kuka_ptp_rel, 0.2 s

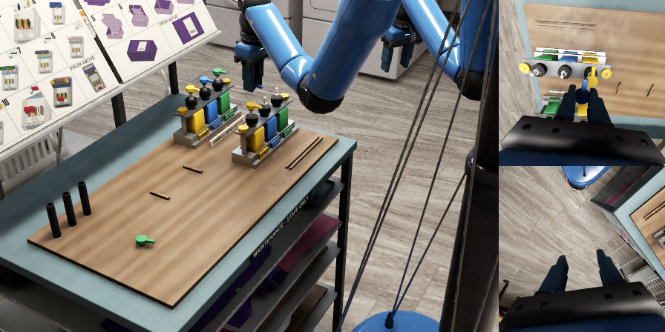R joints 28 -18 139 0 -112 0, 300 -336 205, 14 -8 -99, 48 88 -1, 53. L joints -24 23 95 -1 -114 22, 529 21 223, 7 -2 -100, 2 100 -1, 24. Torso joints 844. Base. Camera -419 1220 941, 53 -66 -54, -79 -61 -3

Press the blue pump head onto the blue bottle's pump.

R: PTP_REL {A1 -0.15, A2 -0.27, A3 0.35, A4 -0.05, A5 0.01, A6 0.12}
L: PTP_REL {A1 -3.49, A2 2.46, A3 -6.89, A4 -0.02, A5 1.88, A6 8.14}
L: GRIP(15.2)
